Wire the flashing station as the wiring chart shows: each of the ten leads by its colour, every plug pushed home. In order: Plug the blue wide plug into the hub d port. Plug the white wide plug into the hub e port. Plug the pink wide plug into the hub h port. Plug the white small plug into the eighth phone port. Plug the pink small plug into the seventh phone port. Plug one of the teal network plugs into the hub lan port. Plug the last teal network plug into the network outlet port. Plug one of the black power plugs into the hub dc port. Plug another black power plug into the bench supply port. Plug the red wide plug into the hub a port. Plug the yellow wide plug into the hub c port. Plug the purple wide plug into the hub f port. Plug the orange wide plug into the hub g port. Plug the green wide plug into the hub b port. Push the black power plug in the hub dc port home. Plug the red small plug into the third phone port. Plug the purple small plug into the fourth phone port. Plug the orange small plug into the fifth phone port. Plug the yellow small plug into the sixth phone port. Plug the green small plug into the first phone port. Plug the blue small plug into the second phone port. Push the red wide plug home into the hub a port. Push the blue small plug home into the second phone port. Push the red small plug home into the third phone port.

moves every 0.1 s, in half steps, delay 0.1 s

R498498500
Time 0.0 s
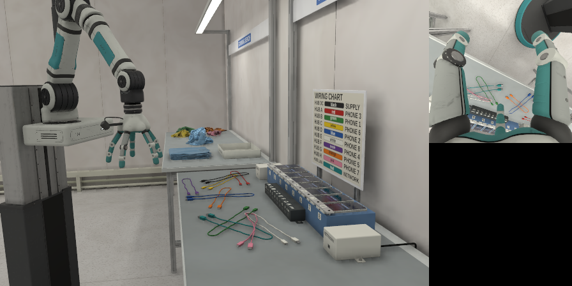C509 R434558546500600500526500597158t500410647i585472647m553573647r447573647l415472647e375426592

R498500500
Re504496498
Re508490495
Re509486493
Re513484491
Re515482488
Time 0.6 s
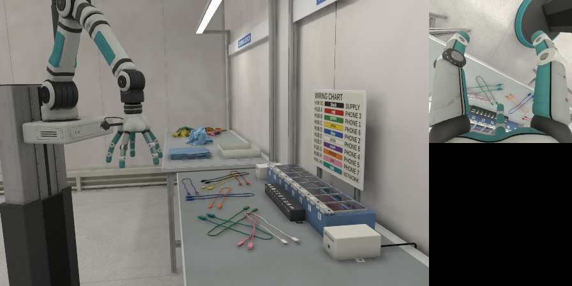C509 R434558546500600500526500596158t500410647i585472647m553573647r447573647l415472647e376425591

Re517480486
Re519478484
Re521476484
Re523476484
Re523476484
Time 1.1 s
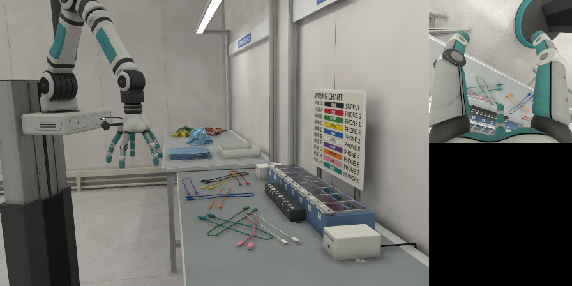C509 R434558546500600500526500596158t500410647i585472647m553573647r447573647l415472647e381419587

Re523478484
Re523480484
Re521480484
Re521480484
Re519484486
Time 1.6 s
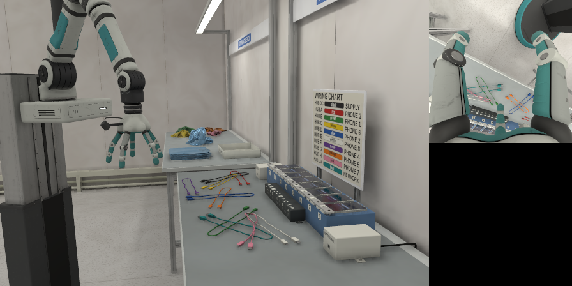C509 R434558546500600500526500596158t500410647i585472647m553573647r447573647l415472647e387413582

Re515486488
Re511488491
R496496500e509490493
Re506494495
hold
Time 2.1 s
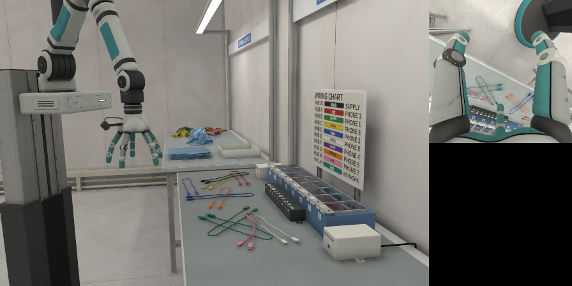C509 R434558546500600500526500596158t500410647i585472647m553573647r447573647l415472647e391409579

R498498500
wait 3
Ri505498498l495498498
Ri514496493l486496493
Ri518494490l482494490
Ri521493486l479493486
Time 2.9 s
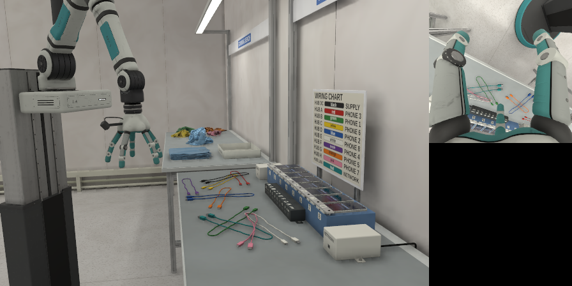C509 R434558546500600500526500596158t500410647i593470643m553573647r447573647l407470643e391409579

Ri516495488l484495488
hold
Ri504499496
Ri503499497l497499497
hold
B504498500
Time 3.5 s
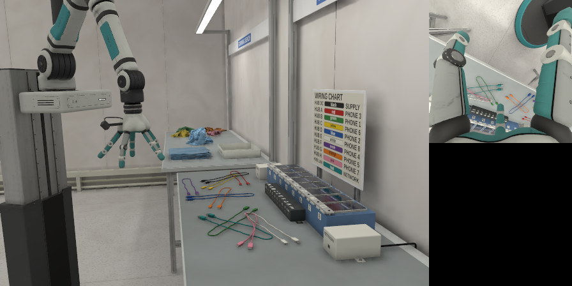C509 R434558546500600500526500596158t500410647i610464632m553573647r447573647l389464631e391409579

B511494500
B518490500
B525486500
B531483500
B536481500
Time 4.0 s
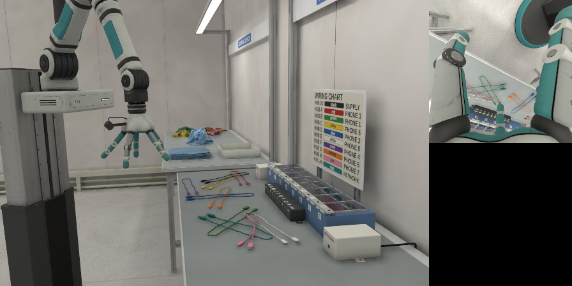C509 R440558541500600500526500596158t500410647i612464630m553573647r447573647l388464630e398409573

B541478500
B544476501
B546475501
B547475500
B547474500
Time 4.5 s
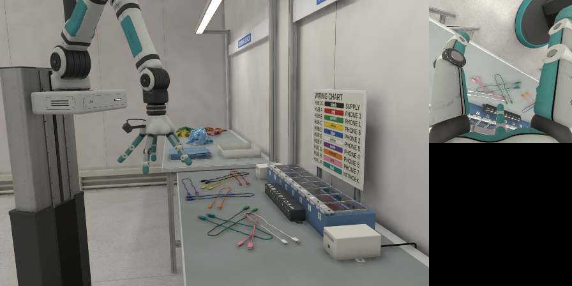C509 R459558522500600500526500597158t500410647i612464630m553573647r447573647l388464630e417409555

B546475500
B545476500
B542478500
B537480501
B531483500
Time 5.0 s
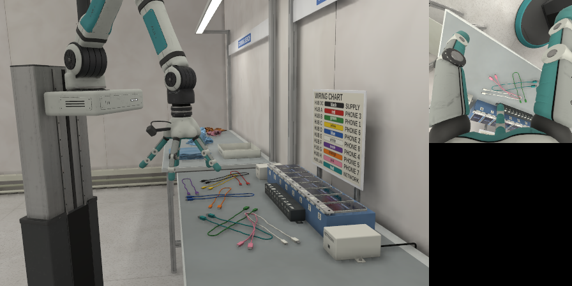C509 R480558502500600500526500597158t500410647i612464630m553573647r447573647l388464630e437409535

B526486500
B520489500
B513493500
B506497500
hold
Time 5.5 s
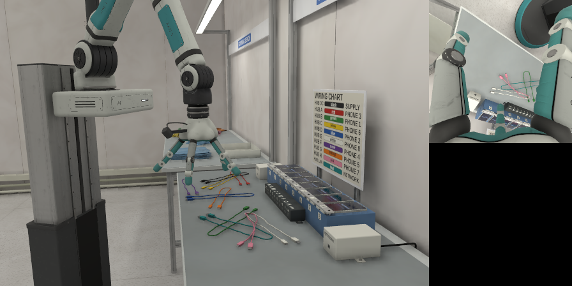C509 R491558492500600500526500597158t500410647i612464630m553573647r447573647l388464630e448408525

hold
hold
hold
R498508520500502500500t500501500i501500499m499499500r501499500l499500499
R493516547500504500500t500505500m497496500r503496500
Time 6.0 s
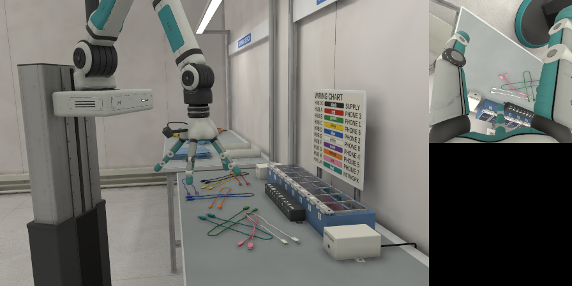C509 R491558493500600500526500596158t500410647i612464630m553573647r447573647l388464630e449409525

R489524573498506500500t500508500m495494500r505494500
R489530592496508500500t500510500i502499498m494492500r506492500l498499498
R488534600496512500500t500510500m494492500r506492500
R488534600496518502500t500508500m494492500r506492500
R487534596494522503500t500506500m494491500r506491500
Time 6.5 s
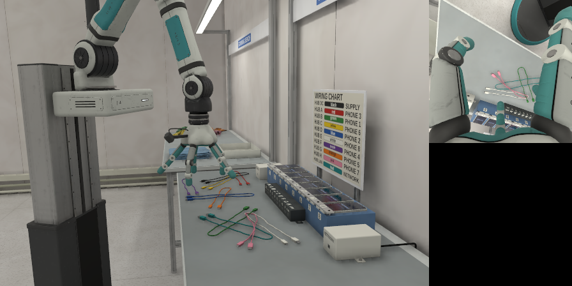C509 R489565513499600497533503594141t500421647i612464630m546564647r454564647l389464631e454409533

R487534596494524503500t500505500m494491500r506491500
R487534598494526503500t500506500m494491500r506491500
R487534598494528503500t500507500m494491500r506491500
R485534598494528505500t500507500m493491500r507491500
R485536598494526505500t500508500m493491500r507491500
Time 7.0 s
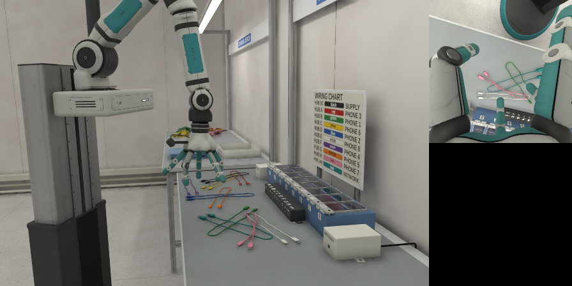C509 R487575540495599492554510584114t500431647i613463629m537551647r463551647l388463630e465414549

R487536598494526505500t500508500m493491500r507491500
R487534598496526504500t500508500m493491500r507491500
R485534598496526504500t500508500m493490497r507490497
R487536596496528504500t500509500m493490493r507490493
R487536596497528506500t500510500m493490489r507490489
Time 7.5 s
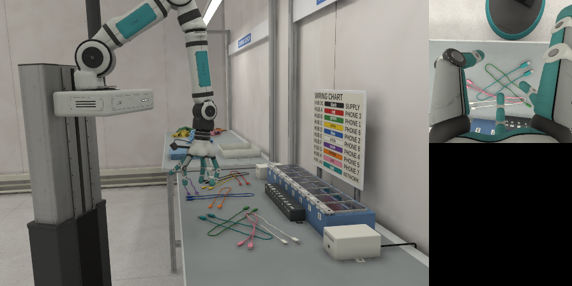C509 R484585568487598487572518567084t500443647i613463629m527538647r473538647l388463630e473424573

R487536598499526506500t500511499m494491488r506491488
R489534597499526506500t500511495m494492492r506492492
R489534597499526506500t500511491m495493496r505493496
R489534597499528506500t500511488m498497499r502497499
R489534597499528508500t500511490m497497499r503497499
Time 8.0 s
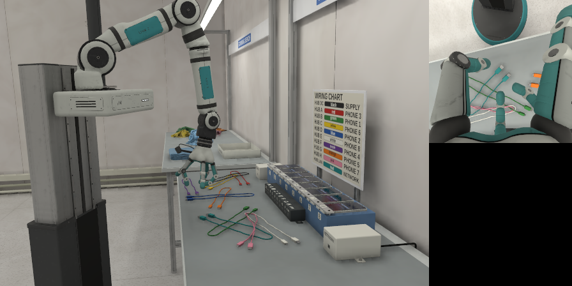C509 R481596596478597487585525546050t500460642i613463629m517524633r483524633l388463630e474436594

R491534597501526508500t500511494
R491534597501526508500t500503501m499498499r501498499
R489534597501524506500t500498502i498501501m498496498r502497498l502501501
R489534597501522506500t500495500i500500499m500499500r500499500l500500499
R489534596503518506500t500501498r500500501
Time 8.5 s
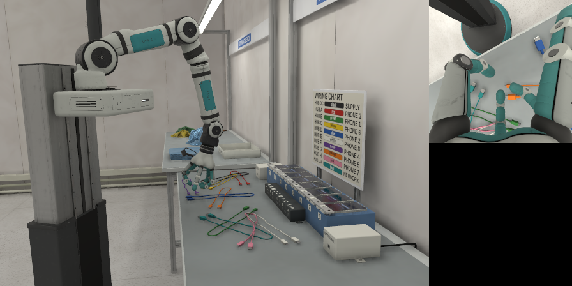C509 R478606624469595491592532524038t500470635i612464630m515520632r485521632l388464630e471450610

R491532593502512504500t500506498i503499497
R493526577502508502500t500507497i503499497m499499499r501499499l497499497
R496518557502506500500t500502499i504499496m500501500r500501500l496499496
R497508530t500501500m500501501r500501500
Rr499501501
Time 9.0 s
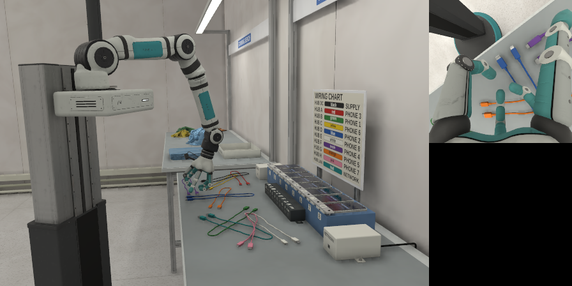C509 R475614647465594494593535514034t500474632i609465633m514520632r486520632l391465633e466463620

R500498500
hold
R498500498t500501500m499499500r501499500
R488512497m499499499
R478528496500496500500t500503498i502499498m498497498r502497498l497499497
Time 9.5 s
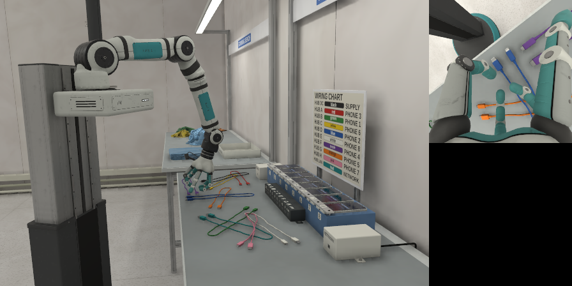C509 R475615648465594495593535513035t500475633i609465633m515521633r485521633l391465633e466464621

R475536494t500502500i504499496m499498500r501498500l496498496
R480536496502498500500t500502499i503499497m499498499r501498499l496499497
R486530497502498500500t500499501i504499496m500500501r500500501l496498496
R494522497t500500501
R498516498
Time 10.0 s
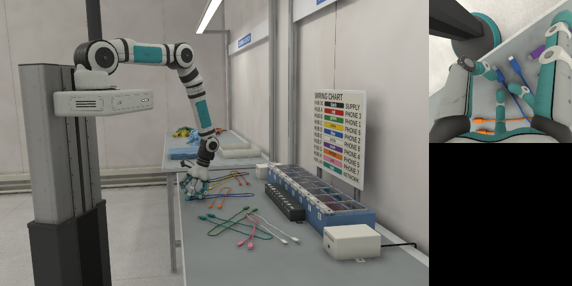C509 R470624647465594494592535516030t500477632i609465633m513518632r487518632l389464631e465471623

R498512498l499500499
R498506498
hold
hold
R496504496t500503500m498498501r502499501
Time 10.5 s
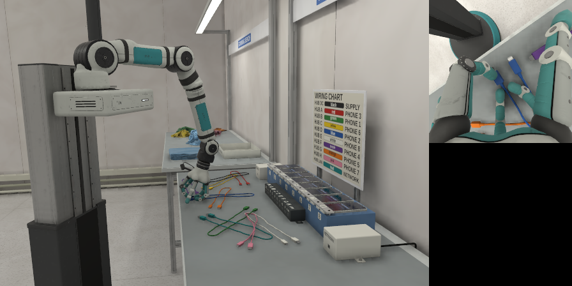C509 R471627647466594494593534516029t500477633i609465633m513518632r486518632l387463629e465473623

Rt500507500m496496501r504496501
Rt500510500m494493501r506493501
R494506497t500501499m499499499r503498499
Rt500503498i502499498m497497498r503498498l502501502
Rt500504497i499500501m497497497r504497497l506502505
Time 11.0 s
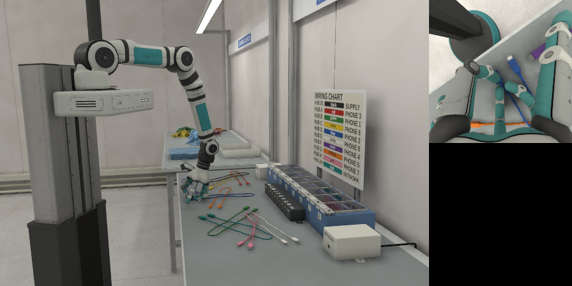C509 R471627647466594495593534516017t500484632i609465633m510513632r489513632l387463629e465473623

Ri497501503r504497499
R494502497t500503499i496501503l506502505
Ri496501503l506502505
Ri497501502l506502505
Ri496501503l506502504
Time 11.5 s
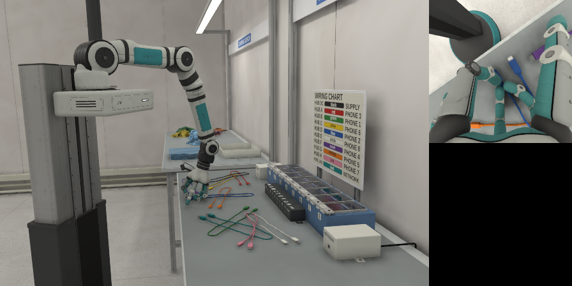C509 R471627647466594494593534516010t500488630i604466637m509510631r490511631l395466636e465474623

Ri495501503l506502504
Ri495501503l505502503
Ri497501502l506502503
R496504498i497501502
Ri497501502l504501502
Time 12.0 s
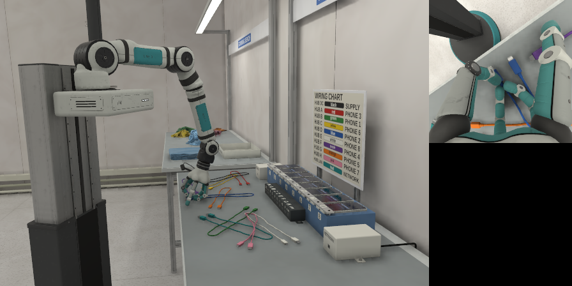C509 R471627647466594494592534516010t500488630i599468640m509510631r490511631l404469641e465474623

Ri498501501
hold
Ri499501500
Ri498501501
Ri497501501
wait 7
R494500497
R494492497
R496484498
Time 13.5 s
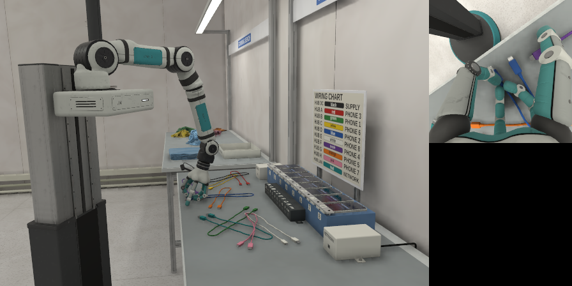C509 R470627647466594494592535516010t500488630i593470643m509510631r491511632l407470643e464474623

R498474498
R498468496t500501500m498499499
R500462498
R498468498
R498482500
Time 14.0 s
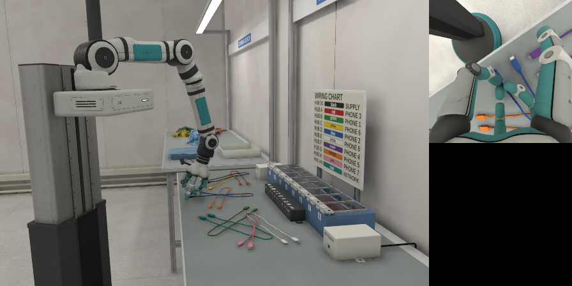C509 R470619647466594495592535516009t500489630i593470643m509510631r491510632l407470643e464467623

Rr502499499
hold
hold
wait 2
R496496496
hold
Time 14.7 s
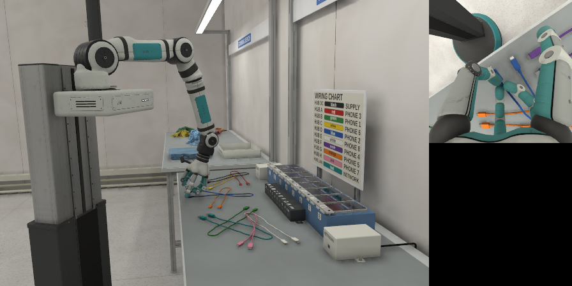C509 R470618647465594494592535516009t500489630i593470643m509510631r491510632l407470643e464465623

hold
hold
R502498498498490502500
R508498495498478502500
R512498497498466504500
R512498495498458504500
